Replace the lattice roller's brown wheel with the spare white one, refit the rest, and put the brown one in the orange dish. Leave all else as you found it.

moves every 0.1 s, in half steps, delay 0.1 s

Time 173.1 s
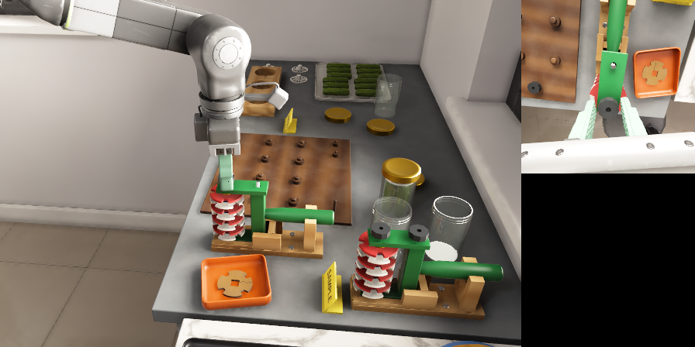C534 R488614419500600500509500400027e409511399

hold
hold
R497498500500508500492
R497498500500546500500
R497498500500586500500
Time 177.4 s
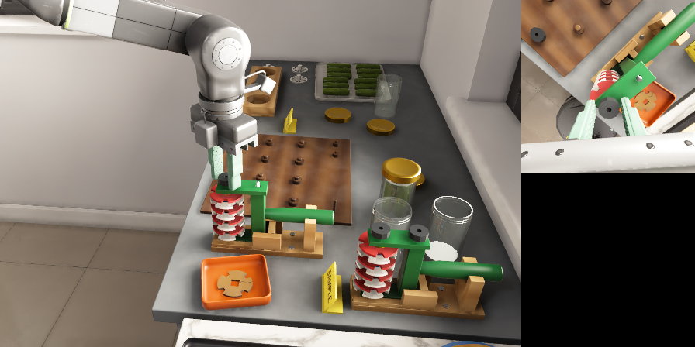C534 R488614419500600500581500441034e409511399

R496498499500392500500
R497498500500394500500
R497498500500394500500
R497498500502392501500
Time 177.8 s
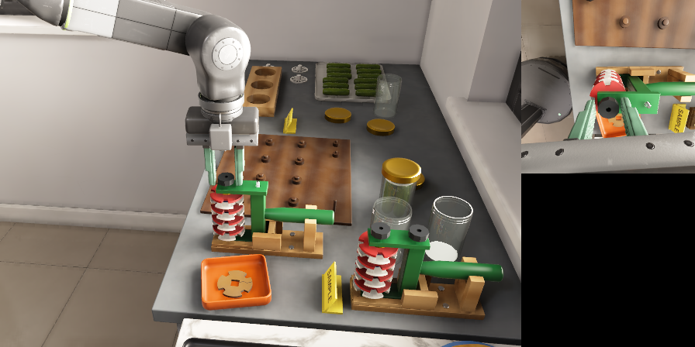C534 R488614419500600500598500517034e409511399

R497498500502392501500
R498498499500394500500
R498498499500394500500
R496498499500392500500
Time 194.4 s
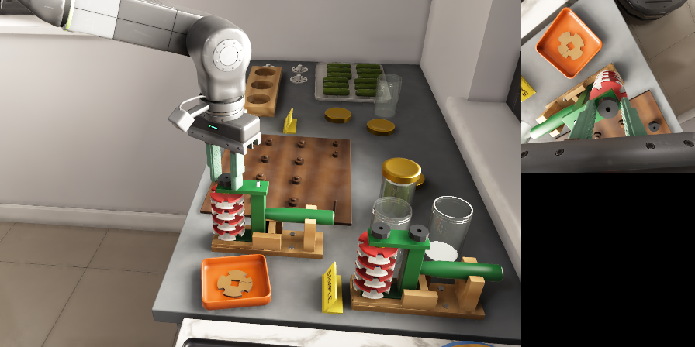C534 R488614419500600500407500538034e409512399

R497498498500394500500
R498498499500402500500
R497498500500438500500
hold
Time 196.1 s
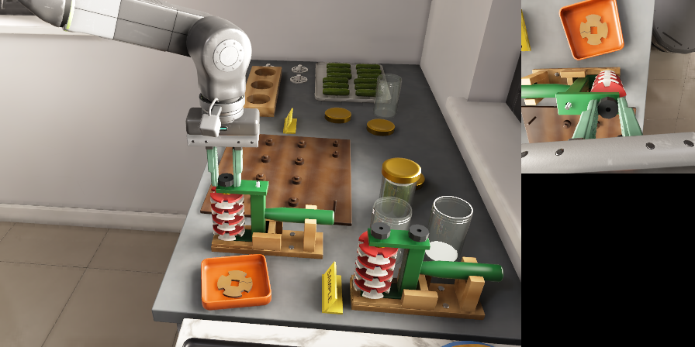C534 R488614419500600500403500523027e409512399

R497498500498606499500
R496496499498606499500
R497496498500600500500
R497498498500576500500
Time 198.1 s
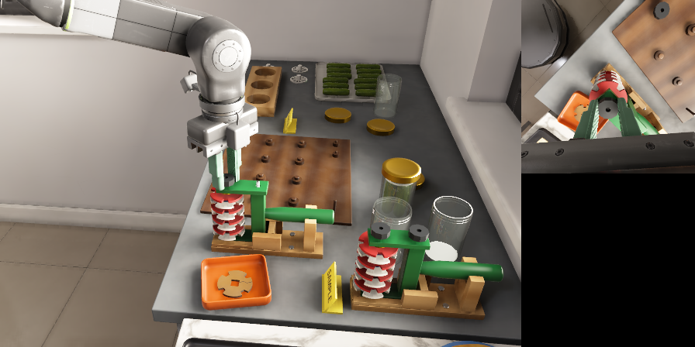C534 R488615419500600501569500573025e409512399

R497498500500520500500
R497498500498542499500
R497498498498552499500
R497498498500550500500
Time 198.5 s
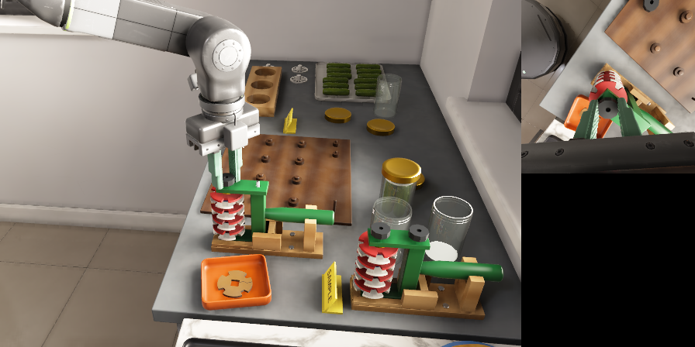C534 R488615420500600500584500554025e409512399

R497498498500532500500
hold
hold
R497498498499502502511
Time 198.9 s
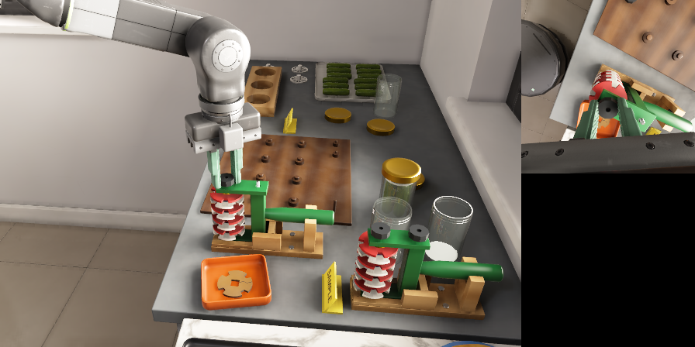C534 R488615419500600501591499542025e409511399

hold
hold
R497498500
R499494502
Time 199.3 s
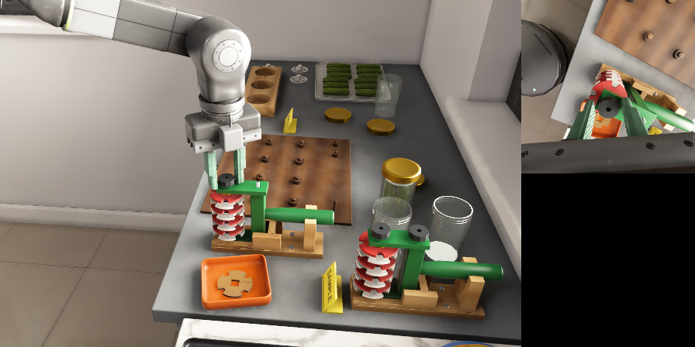C534 R488615419500600500591500542036e409512399

R497476500
R496456502501494498500
R495448519501462498500
R494454544500428500500
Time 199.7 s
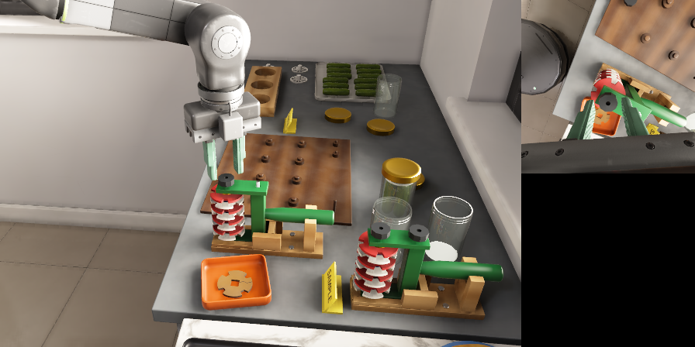C534 R488607421500600501585500552036e406510398

R491472581500414500500
R487492611500412500503
R485518625500412500500
R486542620500412500500
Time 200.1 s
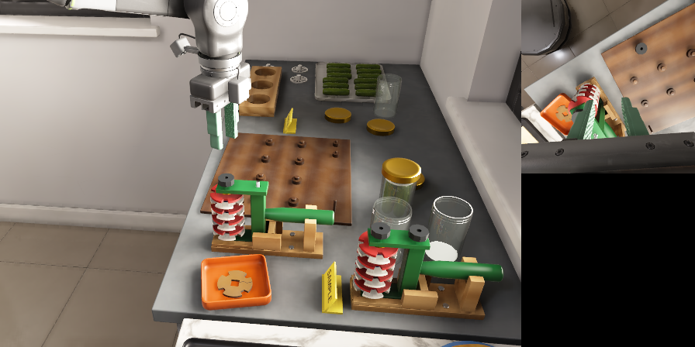C534 R486605443500600500535500594039e406513408

R486572600500410500500
R489598577501410498500
R493612552503412500500
R495610529502412501500
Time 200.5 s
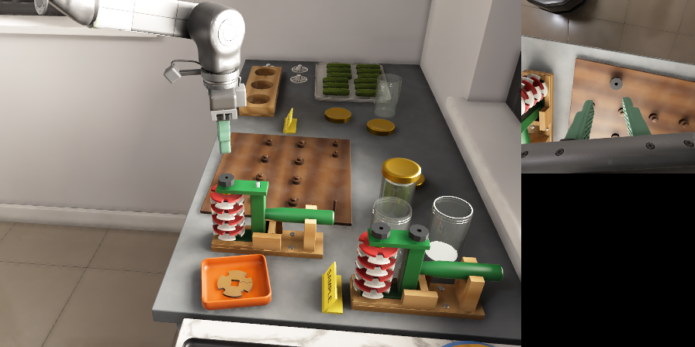C534 R484625461500600500469500595039e412524421

R496584512502412501500
R498552503501418498500
R497522500501448498500
R498508499
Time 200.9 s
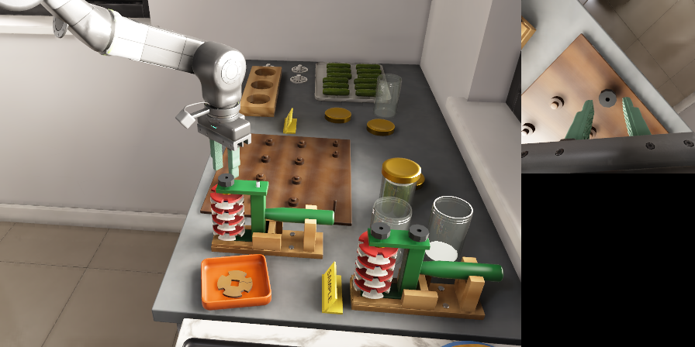C534 R484638463500600500424500565039e415529425

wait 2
R497498500500500500500
hold
R498500499
R498506499
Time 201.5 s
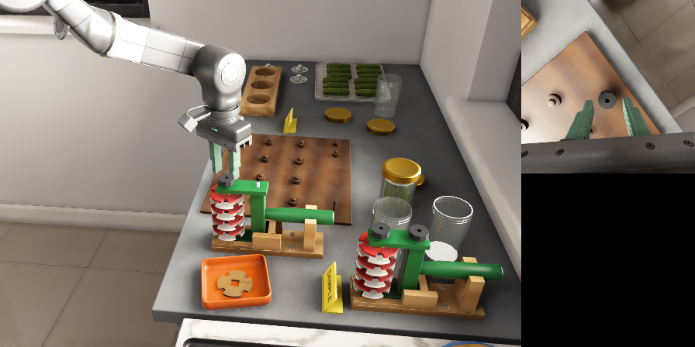C534 R483639463500600500423500564039e416529425

R498516499
R498524499
R498526499
R498516499
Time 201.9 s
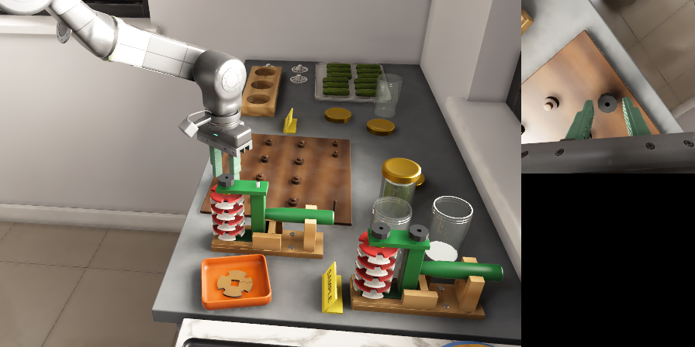C534 R484643463500600500423500564039e417532426

hold
hold
R498498499500500500482
hold
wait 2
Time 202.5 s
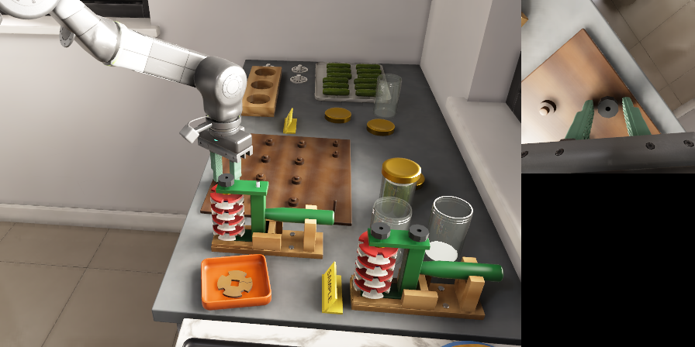C534 R484645463500600500423500564033e417532427

hold
hold
R497496500
R497480500
R498458499500494500490
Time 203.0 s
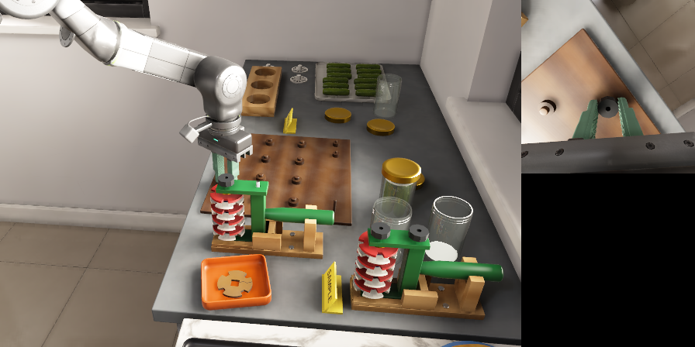C534 R484643463500600500423500564027e417531426

R498428496500462500500
R500402493501428498500
R504384485500412500500
R508382476500410500500
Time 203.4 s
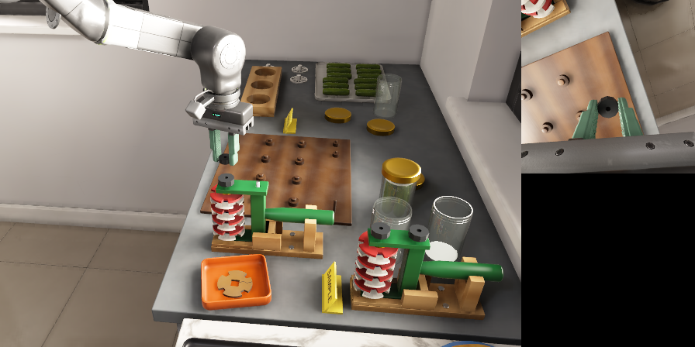C534 R484624461500600500403500524027e412523421

R515386461500410500500
R521394443500410500500
R527410425500408500500
R534430407500408500500
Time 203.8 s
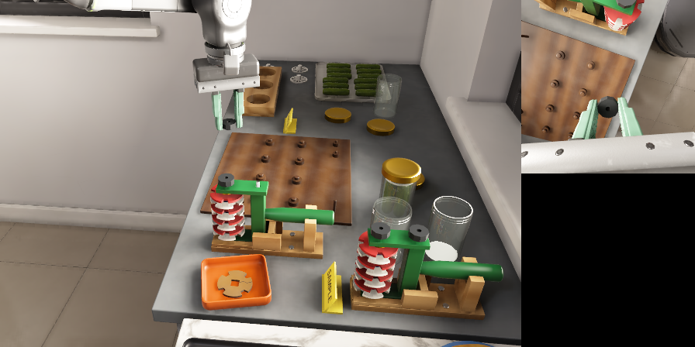C534 R489601449500600501410500457027e408516411

R538456395500410500500
R541478391500410500500
R539498397500408500500
R534512410498408499500
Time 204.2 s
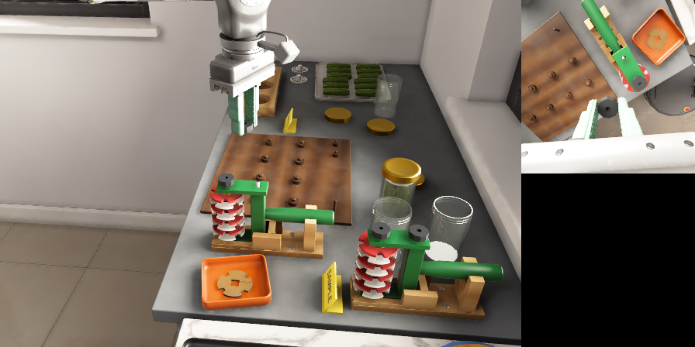C534 R498595426499600501457500409027e412514401

R521520440498408499500
R508522470500414500500
R500516490500446500500
hold
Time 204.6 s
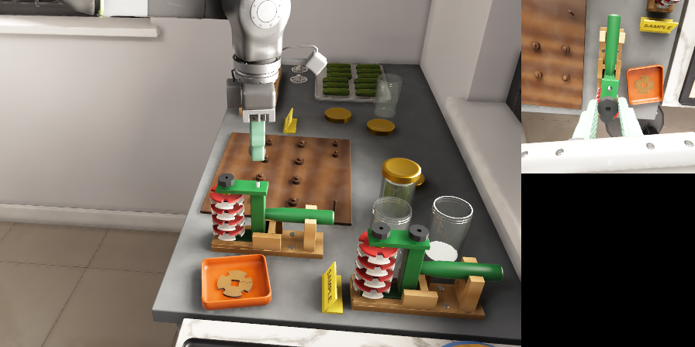C534 R501600418499600500513500401027e415515398

R498500499
hold
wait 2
R496508499501500498500
R496520499
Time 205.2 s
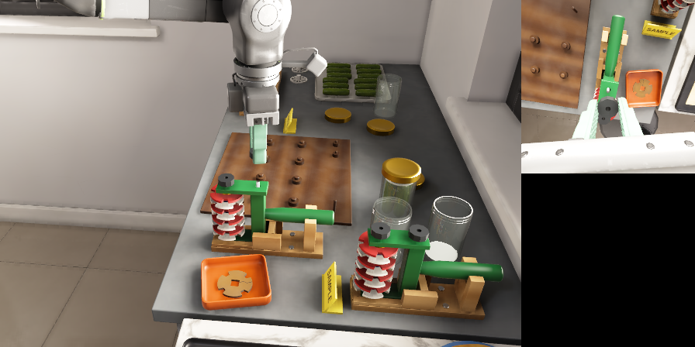C534 R502600418500600500514500401027e415515398

R497538500
R497550500
R497544500
R496526499
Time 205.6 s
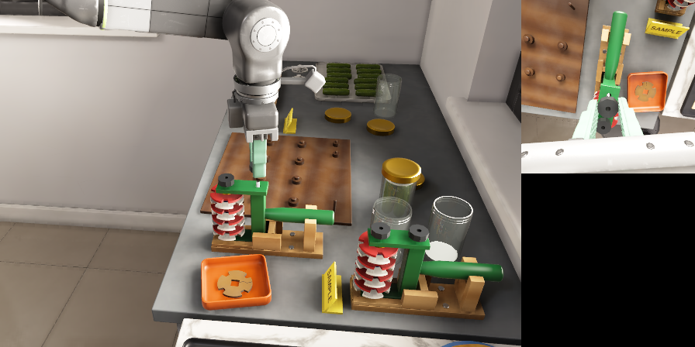C534 R501610418500600500514500401027e417517399

R496516499
R497510500
hold
hold
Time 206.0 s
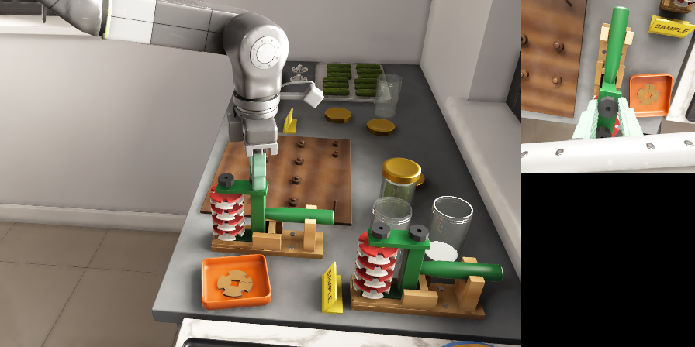C534 R501613418500600500514500401027e418518400

R497500500500544500500
R498500499500590500500
R498500499500608500500
R498500499498610499500
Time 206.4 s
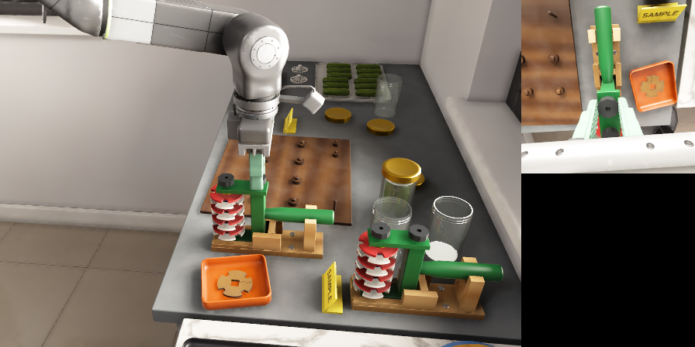C534 R501613418500600500472500404027e418518400

R498500499498612499500
R498500499500612500500
R497500498500610500500
R497500498497610500500
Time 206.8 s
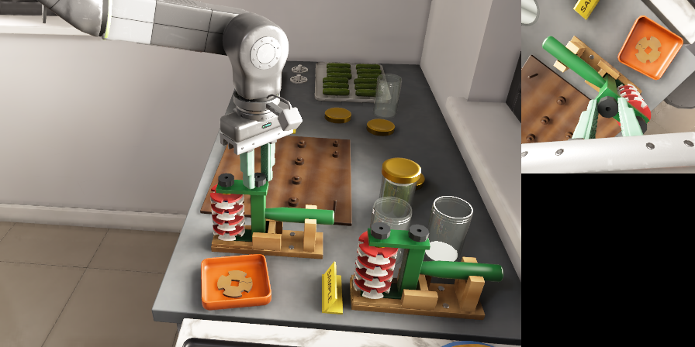C534 R501613418500600501411500455027e418518399

R497500500497610500500
R497500500500610500500
R497500498500612500500
R497500498500612500500
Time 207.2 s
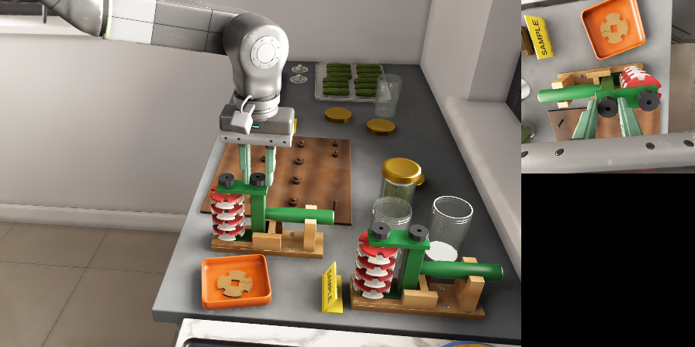C534 R501613418500600500406500535027e418518400

R497500500500610500500
R497500500499610502500
R496500499499610502500
R496500499500610500500
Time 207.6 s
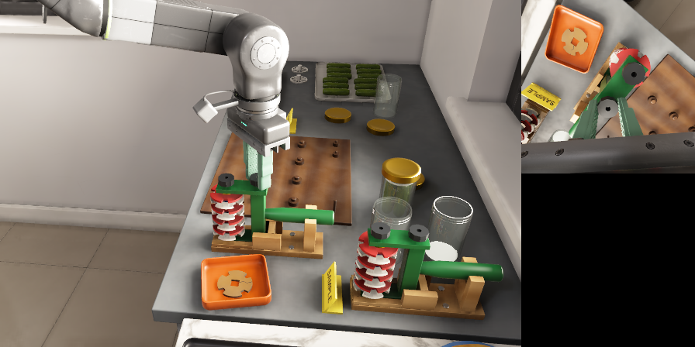C534 R501613418500600500462500592027e418518400

R496500499500612500500
R496500499500612500500
R497500500500610500500
R497500500500610500500
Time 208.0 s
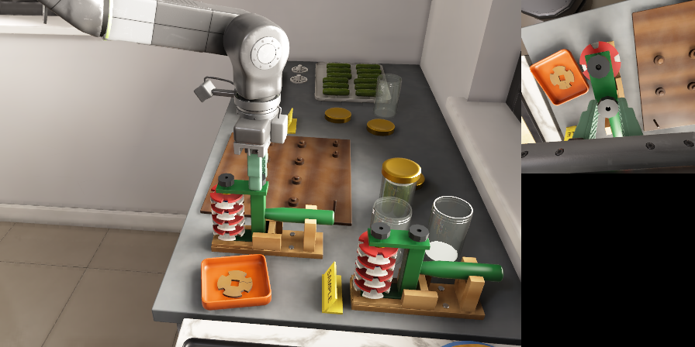C534 R501613418500600500542500591027e418518400

R497500500500610500500
R497500500500610500500
R497500500500612500500
R497500500500612500500
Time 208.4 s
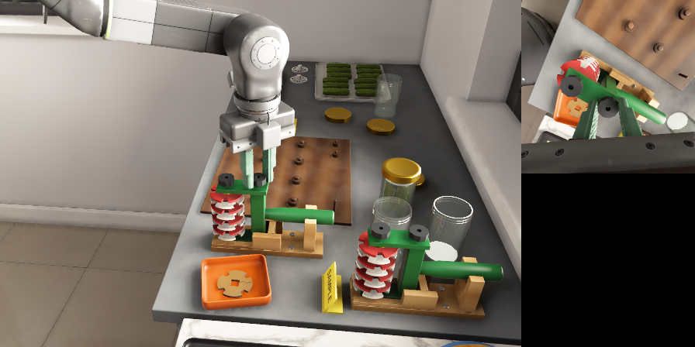C534 R501613418500600500595500531027e418518400

R497500500500610500500
R497500500500610500500
R498500499500610500500
R498500499500604500500
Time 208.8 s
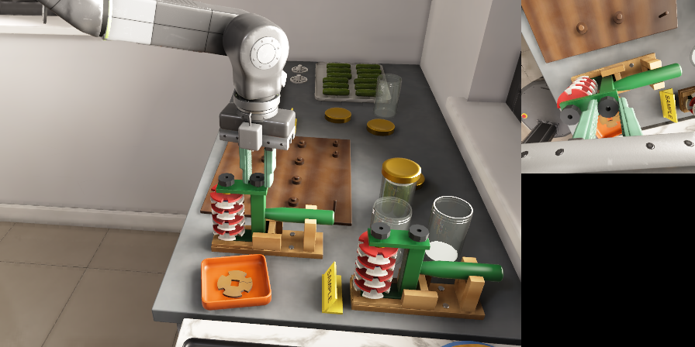C534 R501613418500600500587500451027e418518400

R498500499500566500500
hold
hold
hold
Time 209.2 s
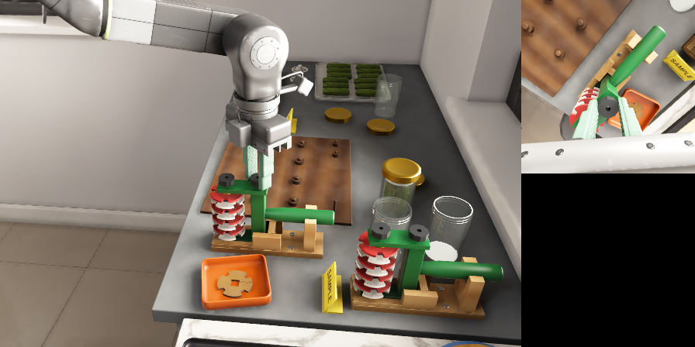C534 R501613418500600500563500422027e418518400

R497500500500502500510
R497500500500502500507
hold
hold
R497496498500476500500
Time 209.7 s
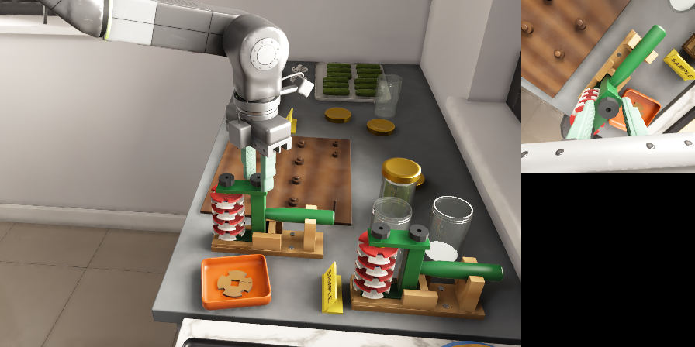C534 R502614418500600500562500422037e418518400

R497496498502432501500
R497498500502404501500
R497498500500394500500
R497498500500392500500
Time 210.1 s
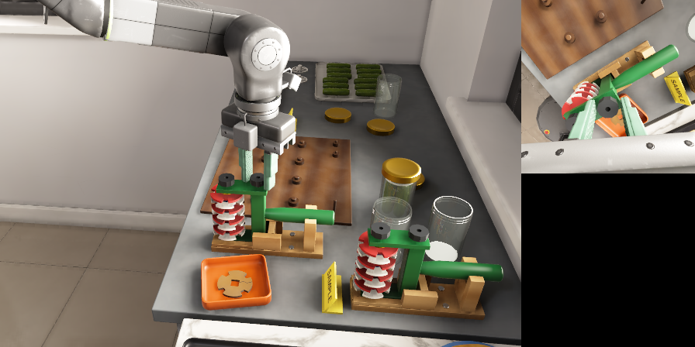C534 R501614418500600500593501463034e418518400

R497498500501394498500
R498498499501394498500
R497496498500392500500
R496498499500392500500
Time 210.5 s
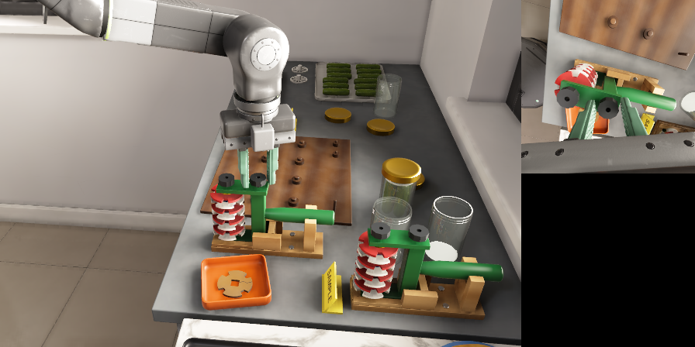C534 R501613418500600500591500542034e418518400

R497498500500394500500
R497498500500394500500
R498498499500392500500
R498498499500392500500
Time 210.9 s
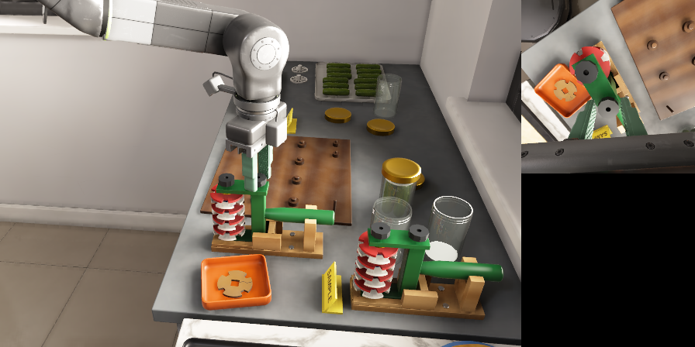C534 R501613418500600500532500595034e418518400

R497498500500394500500
R497498500500394500500
R497498500500392500500
R498498499500392500500
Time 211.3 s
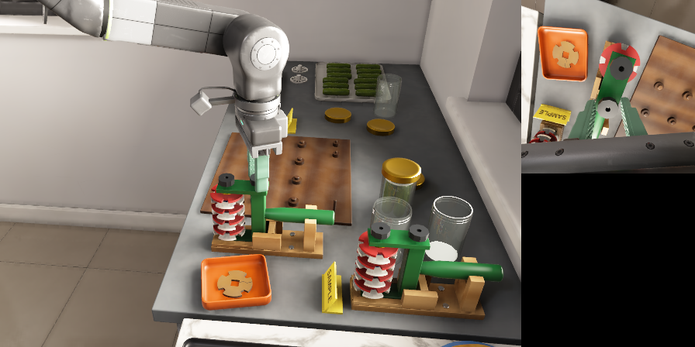C534 R501613418500600500454500589034e418518400

R498498499500394500500
R496498499500394500500
R496498499500392500500
R497498500500392500500
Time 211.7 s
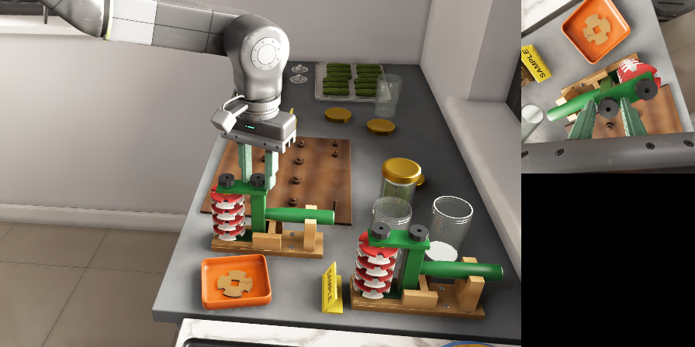C534 R501613418500600500404500528034e418518400

R498498499500394500500
R497498500500394500500
R497498500500394500500
R497498500500392500500
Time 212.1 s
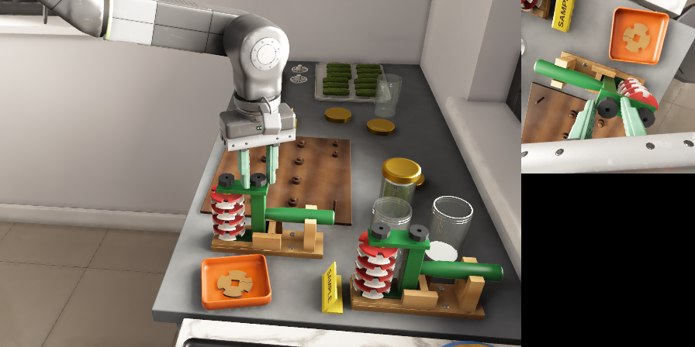C534 R501613418500600500413500450034e418518400

R498498499502392501500
R498498499502394501500
R498498499501394498500
R497498500501416498500
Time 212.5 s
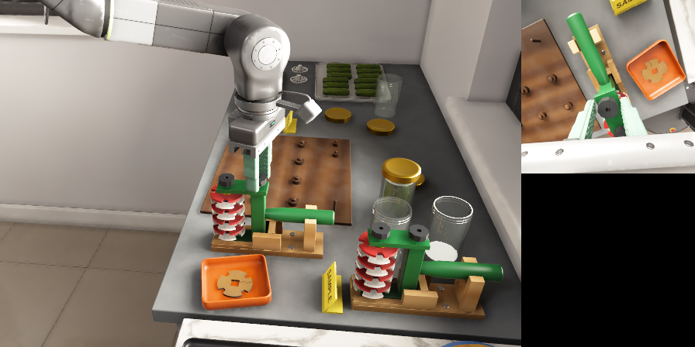C534 R502613418500600500476500403034e418518400

R496498499500460500500
R497498500500490500500
R497498500
R497498500500500500487
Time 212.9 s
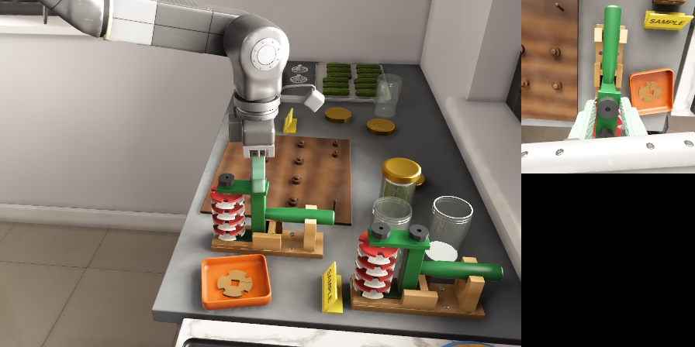C534 R501613418500600500505500400034e418518400

hold
hold
hold
hold
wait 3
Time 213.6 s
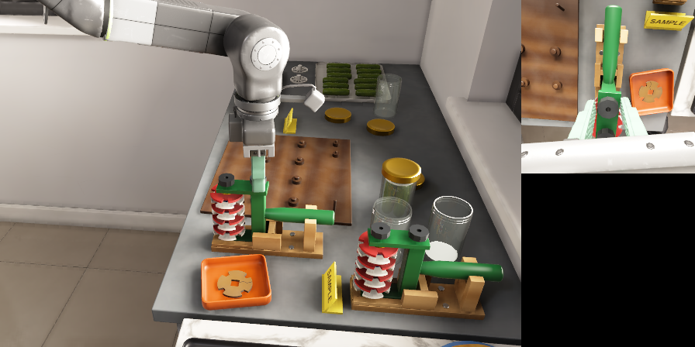C534 R501613418500600500505500400027e418518400

hold
hold
R497498500500526500492
R497498500500568500500
R498498499498596499500
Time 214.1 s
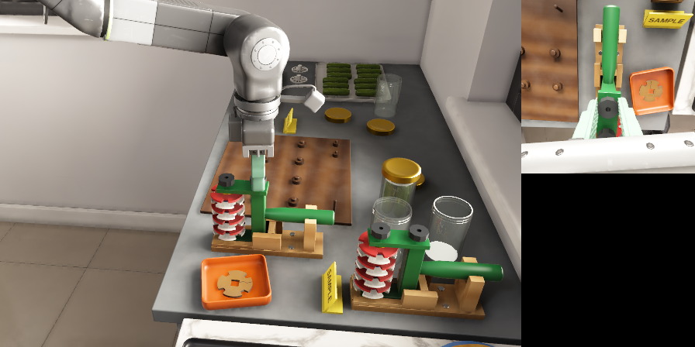C534 R501613418500600500490500401027e418518400

R497498498498606499500
R497498498500608500500
R497498498500606500500
R497498500498606499500
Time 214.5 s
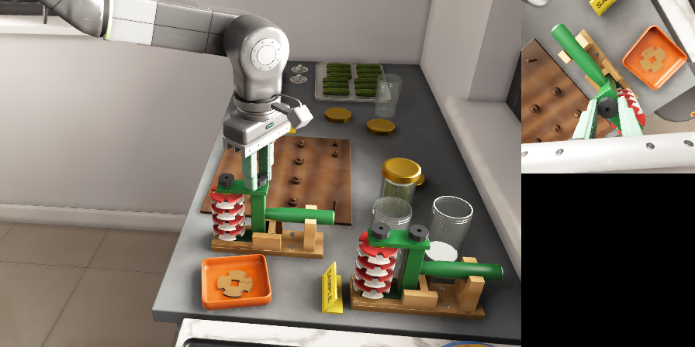C534 R501613418500600501422500437027e418518399

R497498500497608500500
R497498500500608500500
R497498498500606500500
R496498499500606500500
